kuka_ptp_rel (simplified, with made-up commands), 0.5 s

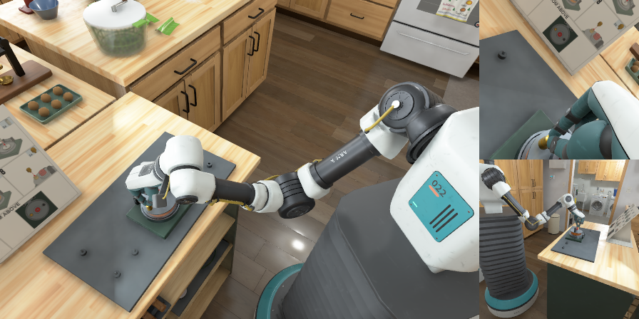R joints 31 6 97 -12 -93 25, 556 -311 103, 2 0 -100, 87 -50 1, 0, tips 15 43 124, 17 53 126, 7 44 68, -10 41 61, -21 40 55. Torso joints 365. Camera 505 149 798, -24 -59 -77, -95 31 6

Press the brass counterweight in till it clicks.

PTP_REL {A1 4.30, A2 1.78, A3 6.41, A4 1.50, A5 -11.30, A6 -2.41}
GRIP(39.8)
SET_thumb({thumb_x -1.1, thumb_y -42.6, thumb_z 2.2})
SET_index({index_x -3.4, index_y 41.0, index_z 2.2})
SET_middle({middle_x -0.5, middle_y 0.0, middle_z 4.6})
SET_ring({ring_x 0.1, ring_y -1.7, ring_z 3.7})
SET_little({little_x 0.5, little_y -2.0, little_z 3.3})
